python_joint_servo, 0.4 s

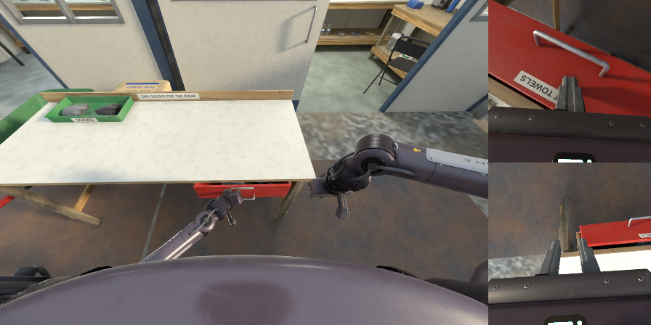R joints 96 72 -114 129 -68 -18 144, 373 -267 951, 17 0 -98, 0 100 0, 26. L joints -2 20 -44 88 6 -29 56, 475 34 755, 66 -31 -68, -1 91 -42, 0. Torso joints 805. Base. Head 0 54. Camera 125 -1 1506, 58 0 -81, 0 -100 0
right.servo_j([1.683, 1.252, -1.996, 2.255, -1.192, -0.316, 2.516])
right.gripper.move(0.026)
left.servo_j([-0.027, 0.357, -0.768, 1.542, 0.106, -0.512, 0.983])
left.gripper.move(0.000)
torso.move(0.805)
base.move(0.000, 0.000, 0.000)
head.move(-0.001, 0.948)

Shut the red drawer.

right.servo_j([1.682, 1.251, -1.997, 2.252, -1.191, -0.315, 2.514])
left.servo_j([-0.006, 0.343, -0.763, 1.517, 0.099, -0.501, 0.984])
